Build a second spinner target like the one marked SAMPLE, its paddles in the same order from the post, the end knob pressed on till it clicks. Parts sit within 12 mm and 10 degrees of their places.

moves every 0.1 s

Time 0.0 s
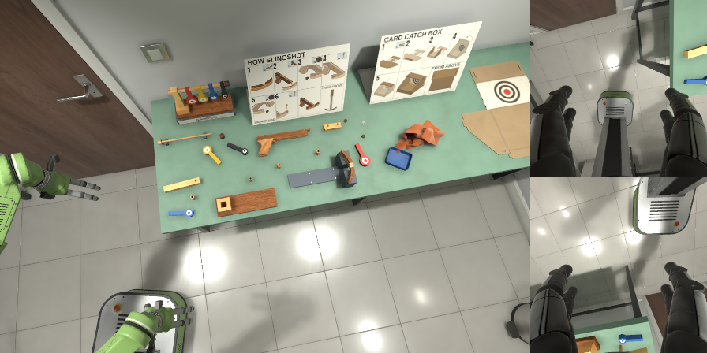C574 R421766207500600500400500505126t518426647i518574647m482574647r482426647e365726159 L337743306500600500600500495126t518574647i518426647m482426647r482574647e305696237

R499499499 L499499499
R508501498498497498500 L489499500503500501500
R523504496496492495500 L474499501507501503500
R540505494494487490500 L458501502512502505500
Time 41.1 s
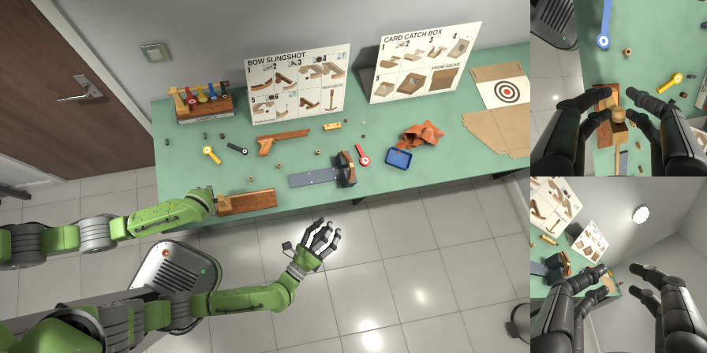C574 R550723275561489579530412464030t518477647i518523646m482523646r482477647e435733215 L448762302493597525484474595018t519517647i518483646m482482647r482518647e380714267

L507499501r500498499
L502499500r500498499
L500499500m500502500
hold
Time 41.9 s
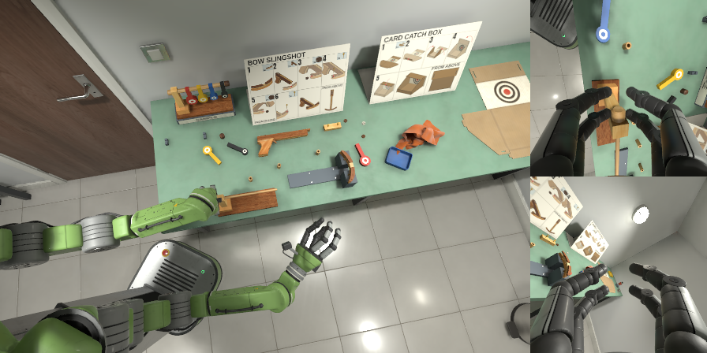C574 R550723275561489579530412464030t518477647i518523646m482523646r482477647e435733215 L451762303494597525484474595019t519518647i518483646m482482647r482518646e381713268

Lm500494499r500506499
Lm500495500r500505500
Lr500503501
Lr500501501
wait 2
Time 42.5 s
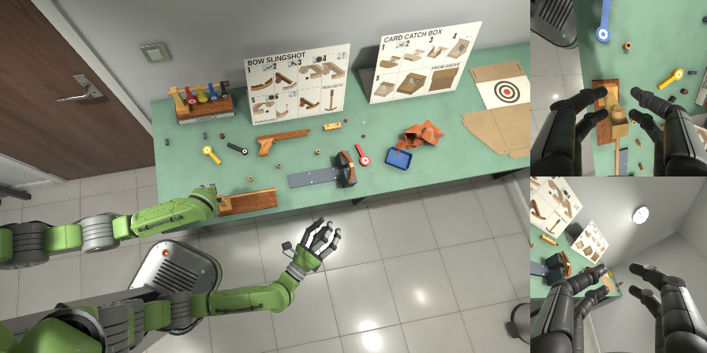C574 R550723275561489579530412464030t518477647i518523646m482523646r482477647e435733215 L451762303494597525484474595032t519524647i518476646m482477646r482524647e381713268

R486499506497493496500 L495492498
R473500515494485492500 L490484498500499499500
R460500523491479489500 L480480502499497498500
R453501529489476488500 L470480508498494498500
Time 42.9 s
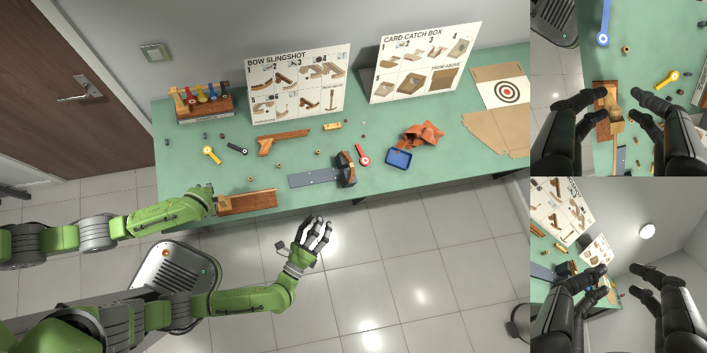C574 R540724280546490588527407476030t518477647i518523646m482523646r482477647e435733215 L448757303495597525482475595032t519524647i518476646m482476646r482524647e378714267

R448502534487474487500 L457484516497490497500
R446503537485474486500 L448488524497487496500
R445504536484475486500 L443494529496484495500
R444506534483476487500 L442497531495482494500
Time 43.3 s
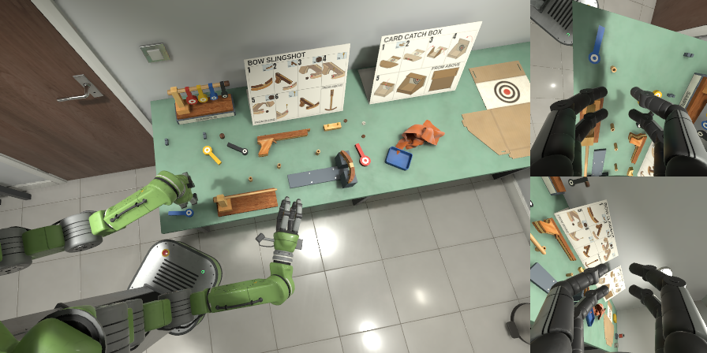C574 R518726295513504599513401502030t518477647i518523646m482523646r482477647e435732216 L429752311498598520465480591032t519524647i518476646m482476646r482524647e364716269

R443507530483476487500 L441501531494480494500
R442508527482476487500 L441503532493479494500
R440510524481476486500 L442505533493478495500
R438510521480475485500 L443505533493479495500
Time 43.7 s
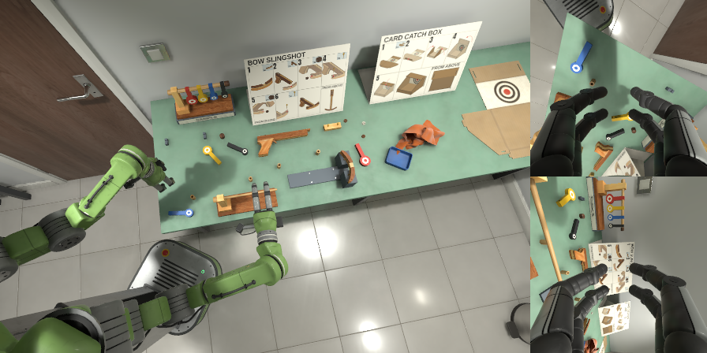C574 R494730306484528595489404527030t518477647i518523646m482523646r482477647e435731219 L406753324502599511438493579032t519524647i518476646m482476646r482524647e349718271

R437511516479475485500 L443506533494480496500
R437512512479475485500 L443506533494481496500
R438513507478474484500 L444506532494482497500
R440513503478474483500 L446505530495484498500
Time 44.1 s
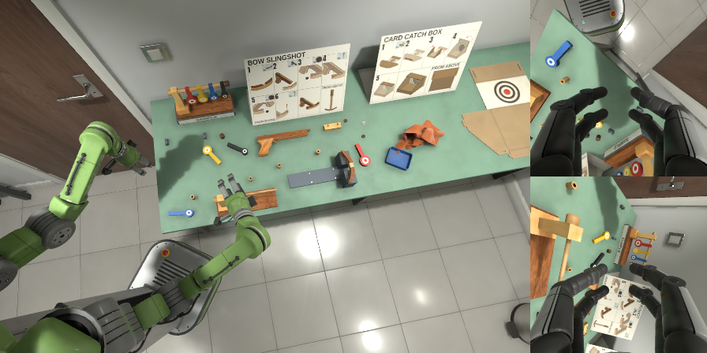C574 R472735311467555577462418542030t518477647i518523646m482523646r482477647e433729223 L386755336507600503421503562032t519524647i518476646m482476646r482524647e341718273

R444514499477474483500 L454504526496488499500
R448515496477474483500 L463502520497492499500
R454515493477474483500 L479500511499495500500
R459516492477474483500e491475516 L492500504
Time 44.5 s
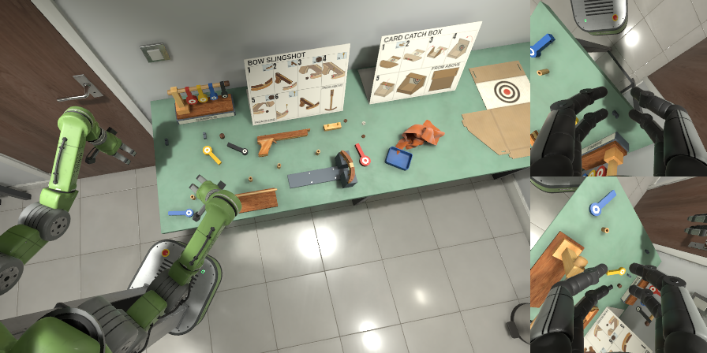C574 R448743309463585537425449543030t518477647i518523646m482523646r482477647e431724229 L368757346509600498413509548032t519524647i518476646m482476646r482524647e338716277

R464518492478475484500e490470516
R468522492477475484500e489469517 L500499498
R472527494477474484500e490473523
R476532498478474485500e490480529
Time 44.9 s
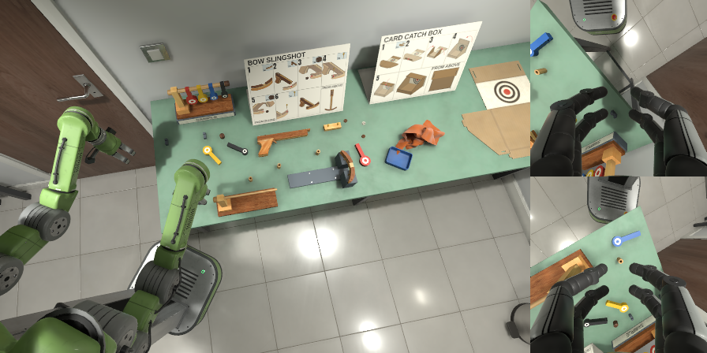C574 R436751305476597501407477527030t518477647i518523646m482523646r482477647e427712236 L368757346509600499412508547032t519524647i518476646m482476646r482524647e338717277

R479541503479476488500e490491535
R482549508480478490500e490499540
R486553510483482492500e490505540 Le500500501
R489551510488487495500
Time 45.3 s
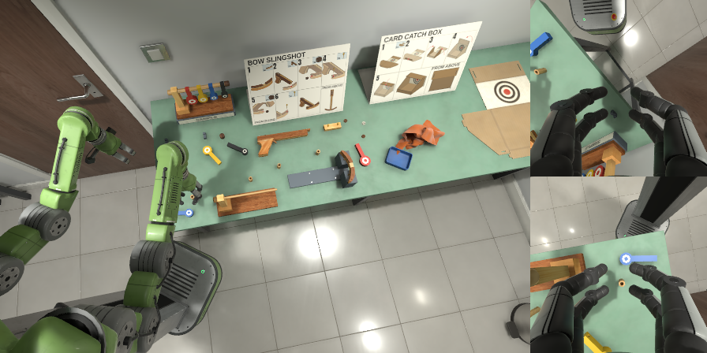C574 R429769307498594467400497498030t518477647i518523646m482523646r482477647e423710252 L368757346509600499412508547032t519524647i518476646m482476646r482524647e338717277

R493542506493492497500
R496531503497496499500
R499518500
hold
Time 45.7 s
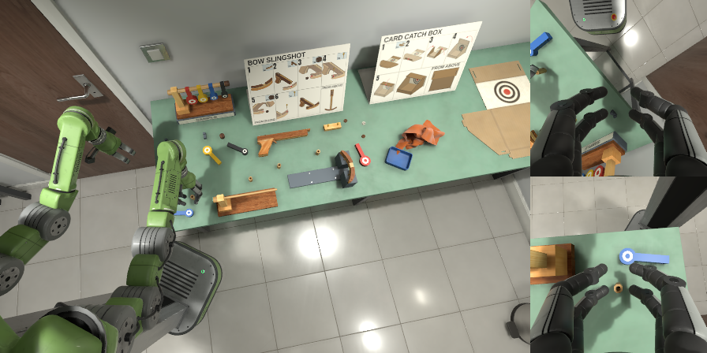C574 R426785309506590457401500487030t518477647i518523646m482523646r482477647e421714260 L368757346509600499412508547032t519524647i518476646m482476646r482524647e338717277

R501500499502500500500
hold
R500500499
hold
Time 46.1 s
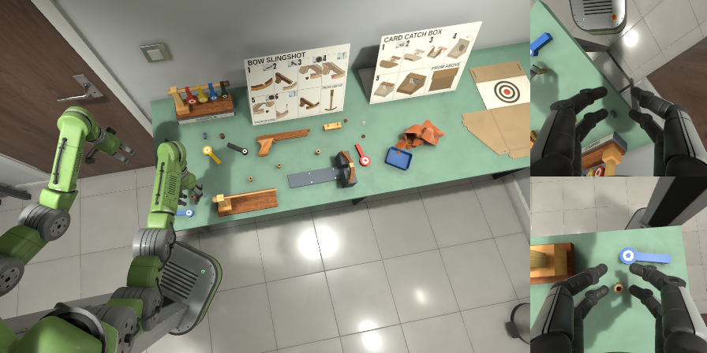C574 R427785309506591458401500487030t518477647i518523646m482523646r482477647e421715259 L368757346509600499412508547032t519524647i518476646m482476646r482524647e338717277

R500501499 L501500499
hold
R501500498
L501499498
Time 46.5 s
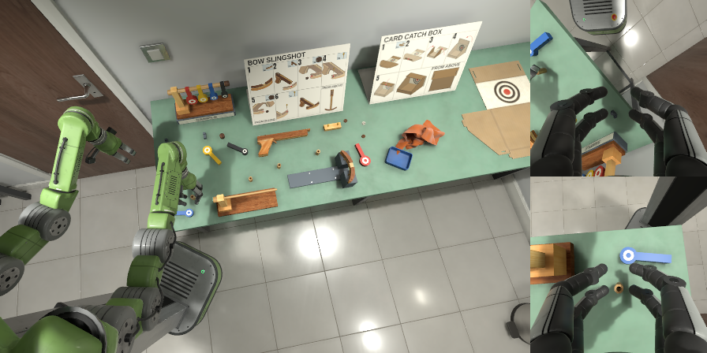C574 R427785309506591458401500487030t518477647i518523646m482523646r482477647e421715259 L368757346509600499412508547032t519524647i518476646m482476646r482524647e338717277

hold
hold
R499504500
R499509500500501500500
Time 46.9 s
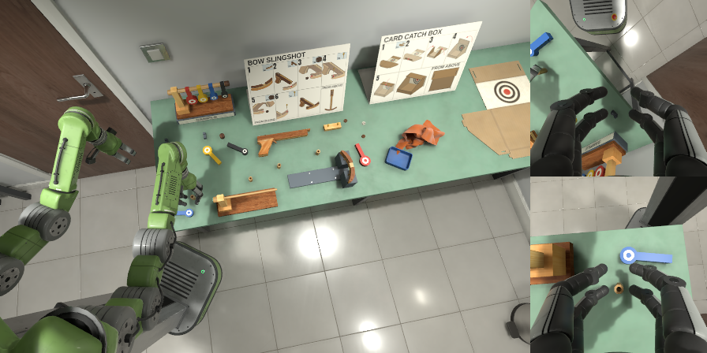C574 R427786309506591458401500487030t518477647i518523646m482523646r482477647e421715259 L368757346509600499412508547032t519524647i518476646m482476646r482524647e338717277

R500513501
R500513500
R500512500 L500499499
R500511499 L500499499
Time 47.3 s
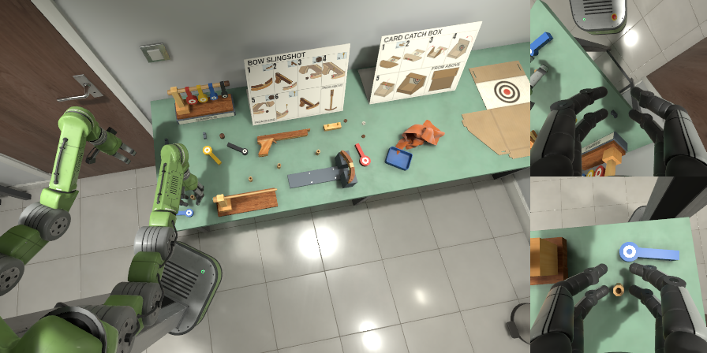C574 R427792310505590457401500488030t518477647i518523646m482523646r482477647e421717261 L368757346509600499412508547032t519524647i518476646m482476646r482524647e338717277

R500506499
hold
hold
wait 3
R500499498
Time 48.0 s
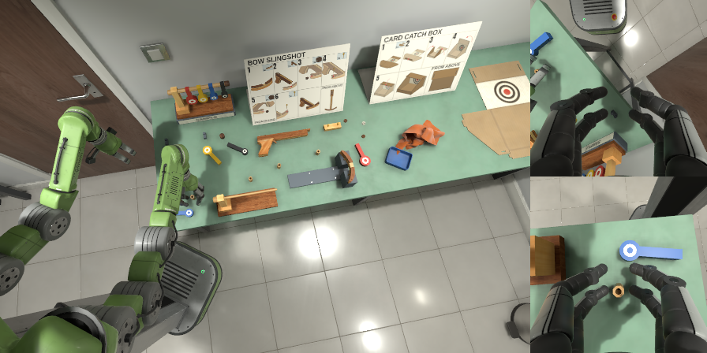C574 R426793310505591458401500488030t518477647i518523646m482523646r482477647e421717261 L368757346509600499412508547032t519524647i518476646m482476646r482524647e338717277

hold
hold
hold
Rt500505500i500495500m500495500r500506500
hold
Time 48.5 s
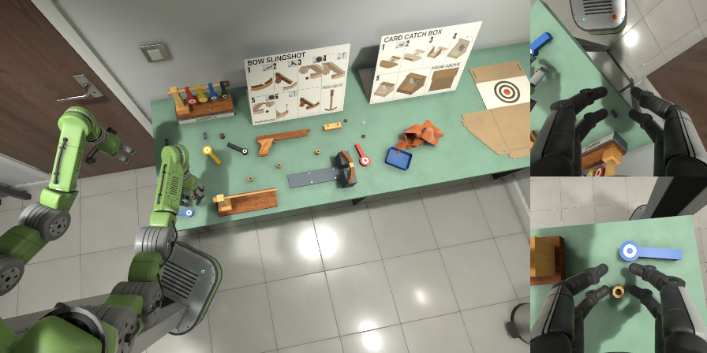C574 R426793310505591458401500488026t518480647i518521646m482521646r482479647e421717261 L368757346509600499412508547032t519524647i518476646m482476646r482524647e338717277

Rt500505500r500506500
Rt500505500i500495500m500495500r500506500
Rt500505500i500495500m500495500r500506500
Rt500505500i500495500m500495500r500506500
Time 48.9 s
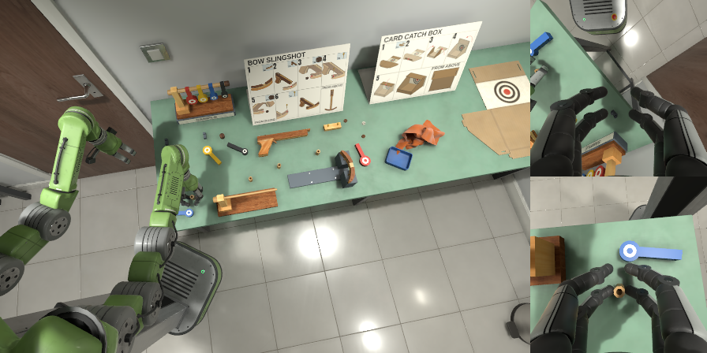C574 R426793310505591458401500488013t518486647i518515647m482516647r482486647e421717261 L368757346509600499412508547032t519524647i518476646m482476646r482524647e338717277

Rt500505500i500495500m500495500r500506500
Rt500505500i500495500m500500499r500501499
Rt500505500i500495500m500500499
Rt500505500i500495500
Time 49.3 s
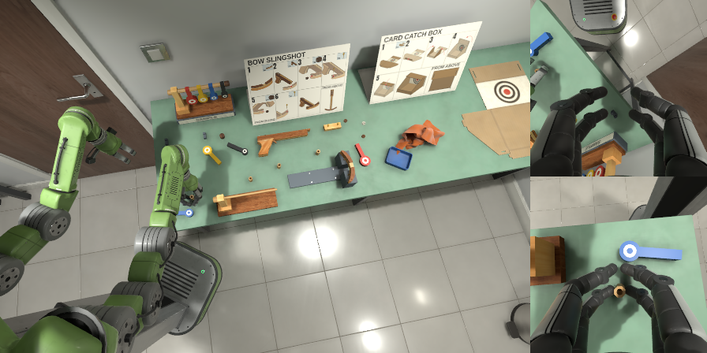C574 R426793310505591458401500488002t518492647i518510647m482516647r482486647e421717261 L368757346509600499412508547032t519524647i518476646m482476646r482524647e338717277

Rt500505500i500495500
Rt500503500i500495500m500499500
Rt500503498i500494497m500494498r500507498
Rt500504497i500494496m500493497r500508497
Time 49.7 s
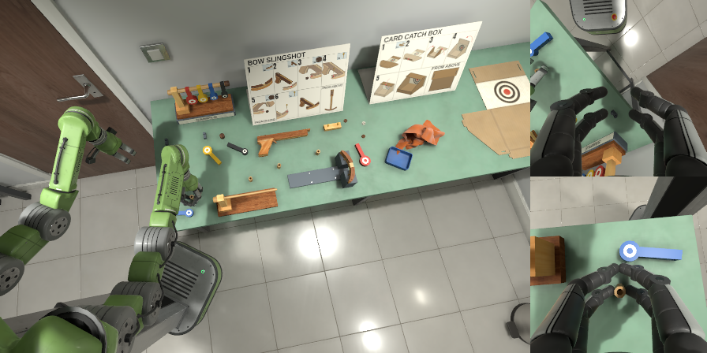C574 R426793310505591458401500488000t518494647i518507647m482516646r482487647e421717261 L368757346509600499412508547032t519524647i518476646m482476646r482524647e338717277

Rt500502498i500496497m500495498r500506498
Rr500505498
Rt500502499
R501494499 L497500501500507499500t500495500i500504500m500504500r500495500
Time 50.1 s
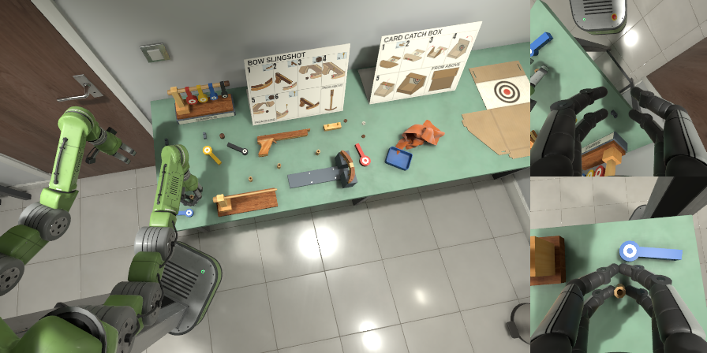C574 R426793310505591458401500488000t518494646i518507646m482516646r482487646e421717261 L368757346509600499413508548032t519524647i518476646m482477646r482524647e338717277

R501486499 L490502505501519497500
R499478496501500502500 L484504509502531496500t500495500i500504500r500495500
R495473491501499505500 L480505511503541495500t500495500i500504500m500504500r500495500
R491474484502497511500 L479505511504547493500t500495500i500504500m500504500r500495500e494503514
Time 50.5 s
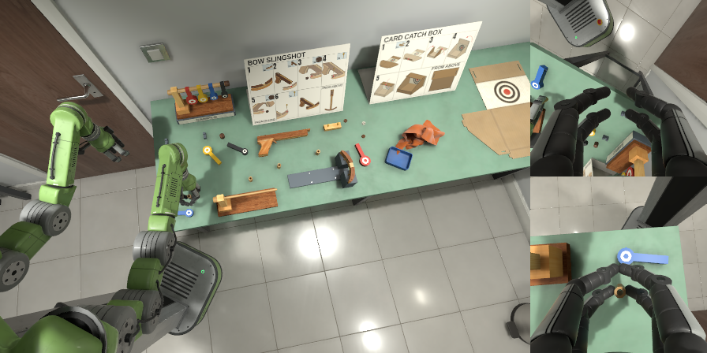C574 R426785308503591459401497487000t518494646i518507646m482516646r482487646e421715257 L363759350513599497438511577021t519518647i518481646m482481646r482518647e337719280

R487478476504495518500 L479504511504550492500t500495500i500504500r500495500e493498513
R484487469506493525500e507496463 L480504511506551492500t500495500i500504500m500504500r500495500e493497514
R482496464508491530500e507505458 L480505511507550491500t500495500i500504500m500504500r500495500e493500514
R481502463510491532500e505511457 L481505510507545492500t500495500i500504501r500495500e493501514
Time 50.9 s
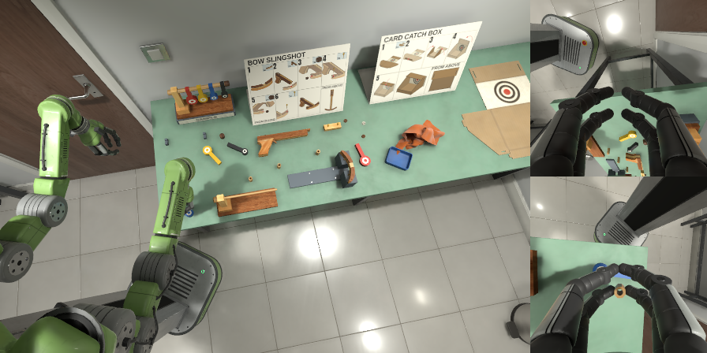C574 R418780296473591468410464474000t518494646i518507646m482516646r482487646e424715242 L353761355522597490512507599009t519510647i518486646m482486646r482511647e333718285

R481507463512491531500 L482504510506538493500t500495500i500504500m500504500r500495500e493497513
R481508466512492528500 L487503507505526495500t500495500i500505500m500504500r500495500e495497510
R482508469511494524500 L493501504503512497500t500496500i500506500m500504501r500495500
R486505477508496517500 Li500505500m500504500r500496500
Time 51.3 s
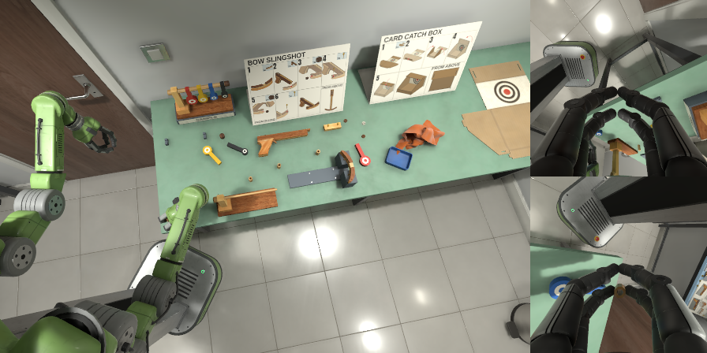C574 R409782283444580478431441458000t518494646i518507646m482516646r482487646e423720225 L349763358525596488542500591000t519505647i518491647m482490647r482506647e331717289

R493502488 Li500505500m500505500
Li500505500m500506500
Lt500496498i500505497m500504498r500495497
R501500499500500500500 Li500506497m500505497r500494497
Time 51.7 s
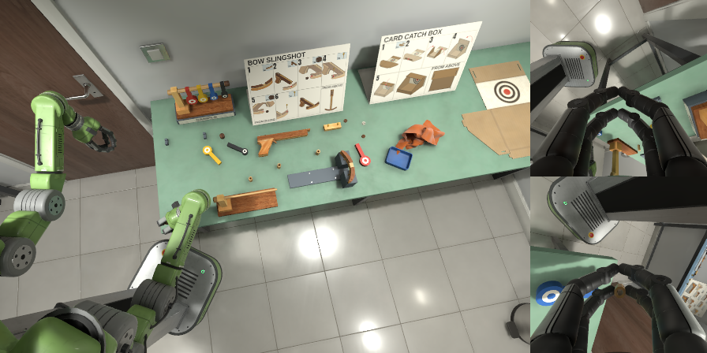C574 R408782282442578479434439456000t518494646i518507646m482516646r482487646e423721222 L349762358525596489542500591000t519506647i518493648m482493647r482506647e331717289

Rt500502499i500497499
R500500498 Lt500495498i500507498m500505498r500494498
hold
Li500507497
R500500499 L500499498t500496498i500506497
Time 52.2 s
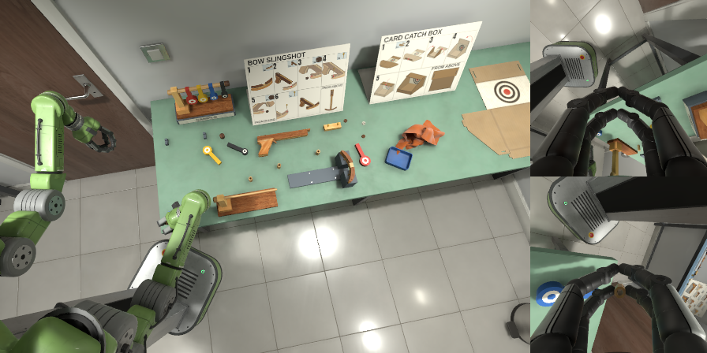C574 R409783282442578479434439456000t518494646i518507646m482516646r482487646e423721222 L349762358525596489542500591000t519505647i518493647m482492647r482504647e331717289

L500499498
R500500499
R500500498 Lt500497498m500505498
Lr500495497
Li500505498
hold
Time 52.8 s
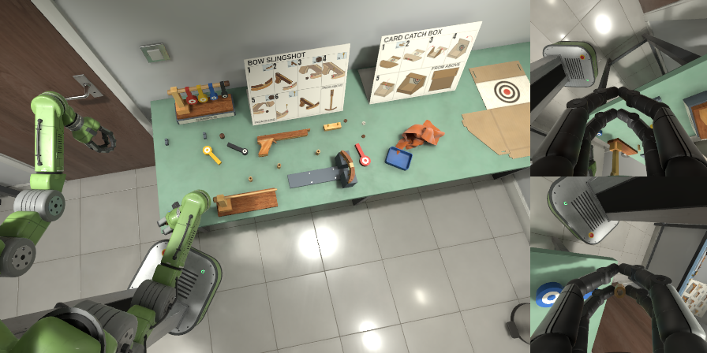C574 R408783281442578479434439456000t518494646i518507646m482516646r482487646e423721222 L349762357525596489542500591000t519505646i518493647m482492647r482504646e331717289

B500498501
Lm500504498r500496498 B500493503
B499487507
B498481510
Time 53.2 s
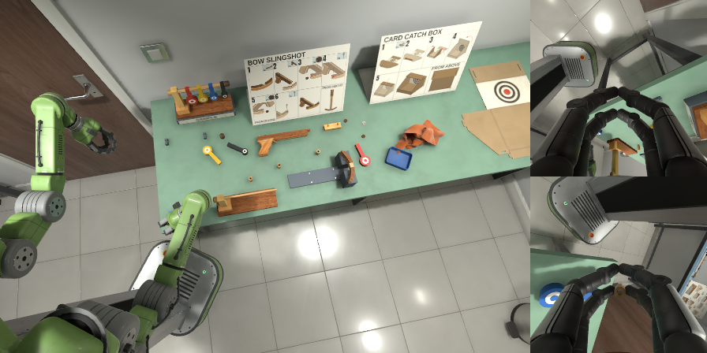C574 R410783281442578478434439456000t518494646i518507646m482516646r482487646e425721221 L349763357525596489541500591000t519505646i518493647m482492646r482505646e333717288

Lt500497498i500504498 B498475513
B498469515
L501498498 B498463518
B498458521
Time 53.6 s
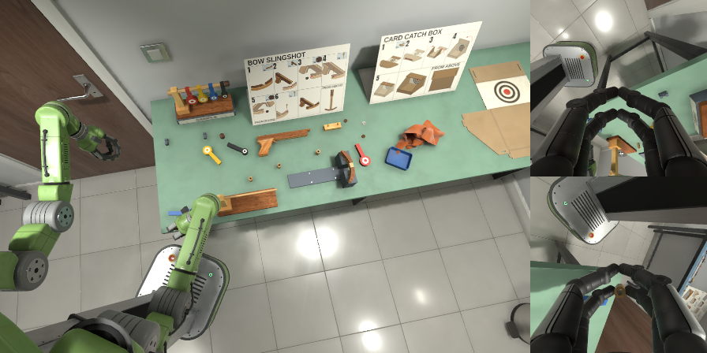C574 R419783276443578475437439453000t518494646i518507646m482516646r482487646e435721218 L355762348525596490537500593000t519505646i518493647m482492646r482505646e340717280

B498453524
B497449526
Lt500498499 B497444528
B497440529
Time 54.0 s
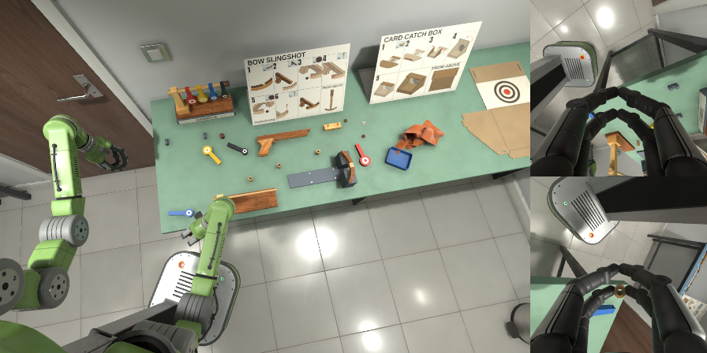C574 R431783271445578471440439449000t518494646i518507646m482516646r482487646e453721214 L363762339526596492530500595000t519506646i518493646m482492646r482505646e354717269

Lr500496498 B497437531
B497434533
Lm500503498 B497431535
B497430535
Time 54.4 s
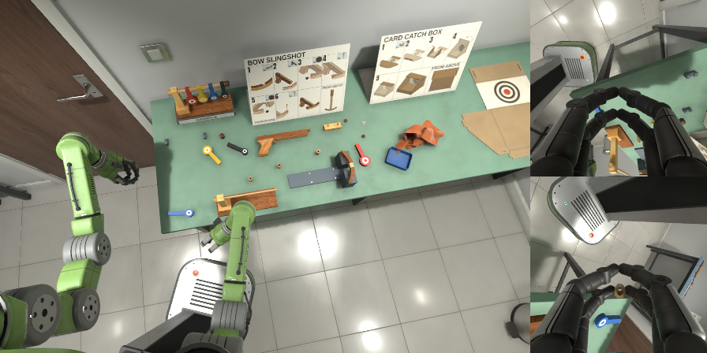C574 R450783265448578467445439443000t518494646i518507646m482516646r482487646e477721210 L376762326527596494521500598000t519506646i518493646m482492646r482505646e373717256

B497429536
B497427536
B496426537
B496427536
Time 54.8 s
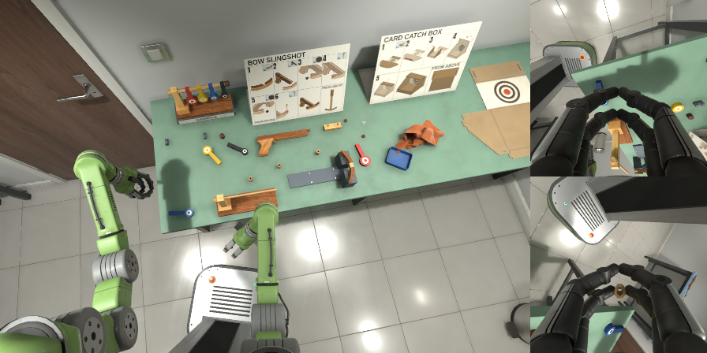C574 R474783260452578461452439437000t518494646i518507646m482516646r482487646e504721208 L393762312527596497510500600000t519506646i518493646m482491646r482504646e396717243

B497427537
B497428536
B497430535
B497432534
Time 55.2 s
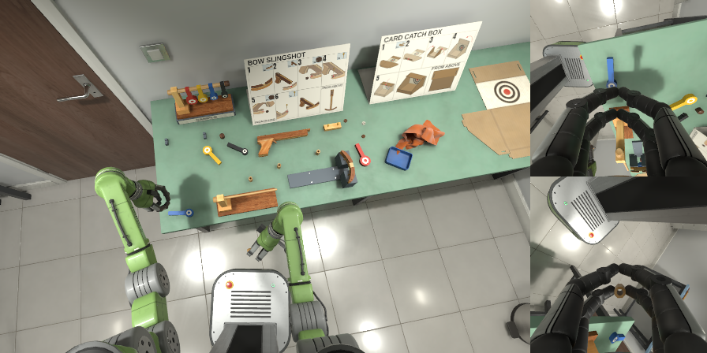C574 R493783258455578457458439433000t518494646i518507646m482516646r482487646e530721209 L407762303527596500501500600000t519506646i518493646m482491646r482504646e419717233

B497435532
B497438531
L499500498500501500500 B497442529
B497446528
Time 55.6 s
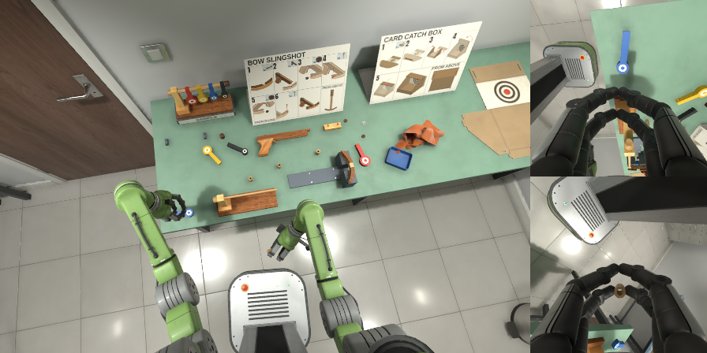C574 R512783257459578453464439430000t518494646i518507646m482516646r482487646e553721213 L422762294527596502493500600000t519506646i518493646m482491646r482504646e440717226

L499500499500500500500 B497450525
Li500503499 B498455523
B498460520
B498466517
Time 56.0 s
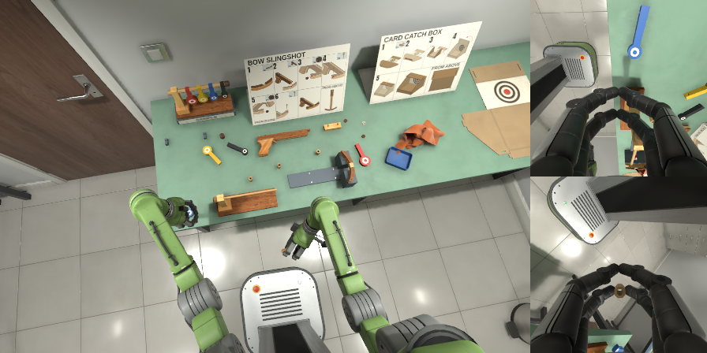C574 R527783259463578450469439427000t518494646i518507646m482516646r482487646e570721216 L435762289526596504485500599000t519506646i518493647m482491646r482504646e456717222

B498471514
Li500503498r500497498 B499477512
B499482509
B499489505
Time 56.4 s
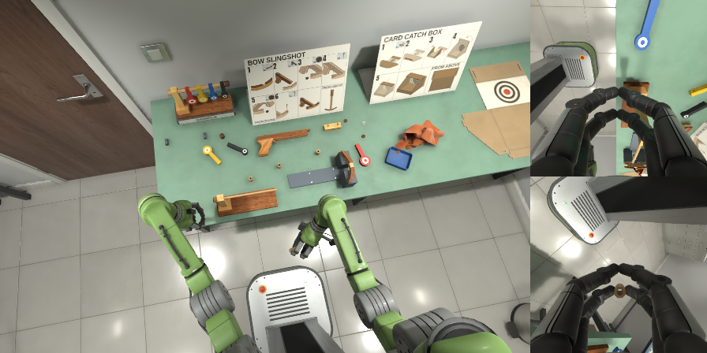C574 R533783259464578449471439426000t518494646i518507646m482516646r482487646e578721219 L441762287526596505482500598000t519506646i518493646m482492646r482505646e465717221

L499500499r500497499
B507499501
B519500500
B531500500
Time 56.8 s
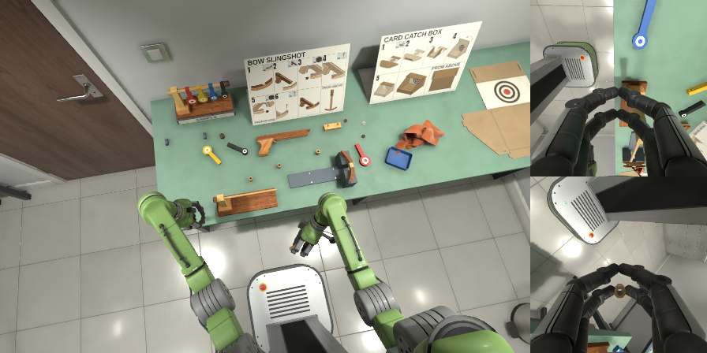C574 R533782261465579449472439426000t518494646i518507646m482516646r482487646e579721222 L440762288526596505482499598000t519506646i518493646m482492646r482505646e466717224

B535500500
B531500500
B520500500
hold
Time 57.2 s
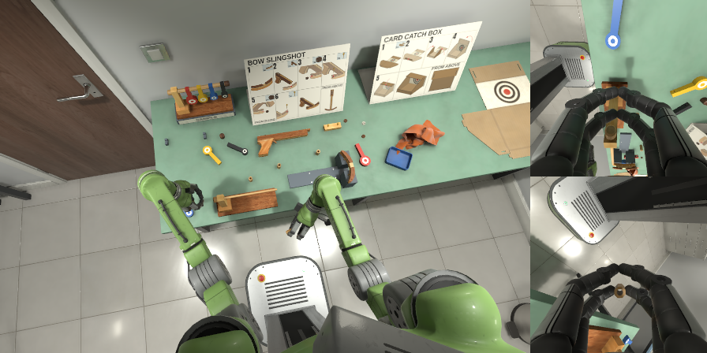C574 R530784276465578448471438427000t518494646i518507646m482516646r482487646e577721234 L438764304527596504482501598000t519506646i518493646m482492646r482505646e463717236

hold
hold
hold
hold
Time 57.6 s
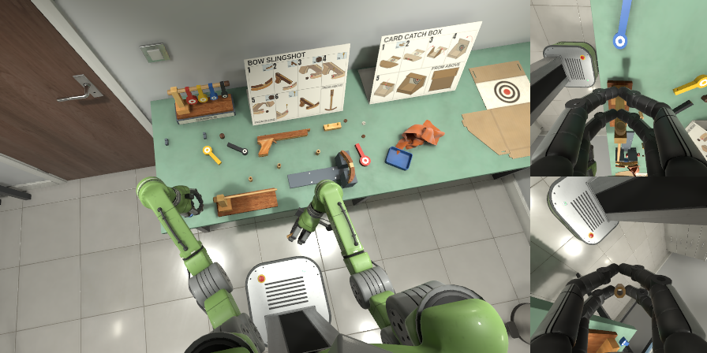C574 R531782272465579449472439426000t518494646i518507646m482516646r482487646e577721233 L438761299526596505482499598000t519506646i518493646m482492646r482505646e463717235

Li500504499
hold
hold
Lr500496499
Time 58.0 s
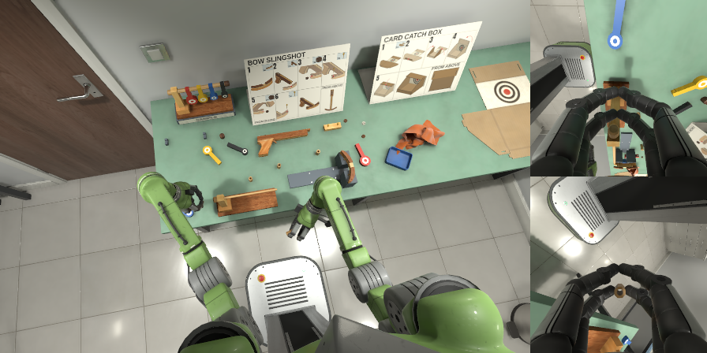C574 R530783275465578448471439426000t518494646i518507646m482516646r482487646e577721234 L438763302527596504482501598000t519506646i518493646m482492646r482505646e463717236

hold
R501499498
Lr500496498
hold
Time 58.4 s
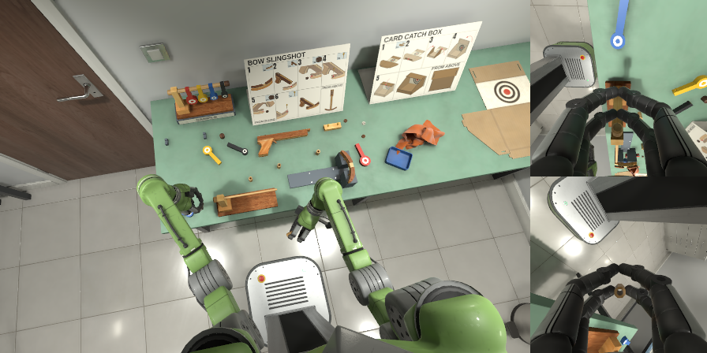C574 R531783274465578449471439426000t518494646i518507646m482516646r482487646e577721234 L438762301527596505482500598000t519506646i518493646m482492646r482504646e463717235

hold
hold
hold
hold
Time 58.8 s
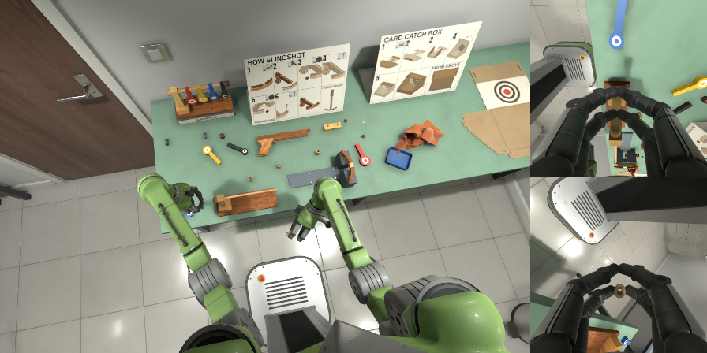C574 R531783274465578449471439426000t518494646i518507646m482516646r482487646e577721234 L438762302527596505482500598000t519506646i518493646m482491646r482504646e463717235

hold
hold
hold
R499498511501499508500 L504500500
